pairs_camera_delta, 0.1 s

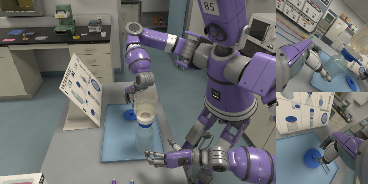R -39 63 1018, 1 83 55, -57 -45 69, 36, tips 15 21 125, 24 72 126, 7 72 126, -10 40 66. L 86 224 752, -53 -14 83, 82 -32 47, 96, tips 15 12 123, 21 -106 124, 4 -106 125, -13 -107 121. Base. Camera 712, 0 -83 -56

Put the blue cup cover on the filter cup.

R: position x=+0 y=+3 z=+2 rotation rx=+0.0 ry=+0.1 rz=+0.1 grip=+1 thumb thumb_x=+0 thumb_y=+0 thumb_z=+0 index index_x=+0 index_y=+0 index_z=+0 middle middle_x=+0 middle_y=+0 middle_z=+0 ring ring_x=+0 ring_y=+0 ring_z=+0 | L: position x=+0 y=+0 z=+0 thumb thumb_x=-1 thumb_y=+0 thumb_z=+0 index index_x=+0 index_y=+0 index_z=+0 middle middle_x=+0 middle_y=+0 middle_z=+0 ring ring_x=+0 ring_y=+1 ring_z=+0 | base forward=+0 left=+0 turn_left=+0.0
